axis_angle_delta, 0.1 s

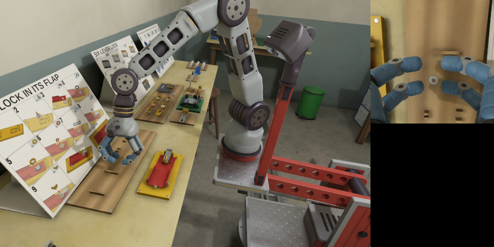R 715 370 38, -2 28 -96, 100 4 -1, 22, tips 18 -19 130, 18 19 130, -18 19 131, -18 -19 130. Base. Camera 439 942 539, 12 -86 -49, -98 -19 8

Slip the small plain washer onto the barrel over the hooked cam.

position: 0.0 -0.1 -0.1; rotation: 0.09 -0.07 -0.99 0.5; gripper: 2.2; thumb: 0.0 0.0 0.0; index: 0.0 0.0 0.0; middle: 0.0 0.0 0.0; ring: 0.0 0.0 0.0
base: 0.0 0.0 0.0
